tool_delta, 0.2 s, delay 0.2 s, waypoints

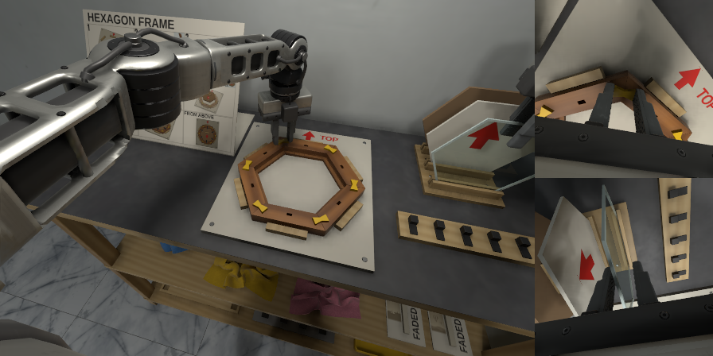R 437 278 350, 0 100 0, -25 0 -97, 24. L 38 398 491, 0 100 -1, 96 0 27, 27. Base. Camera 445, 0 75 67, 100 0 0

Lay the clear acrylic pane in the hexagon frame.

R500500500500500500481 L500500499501501499511 B500500500
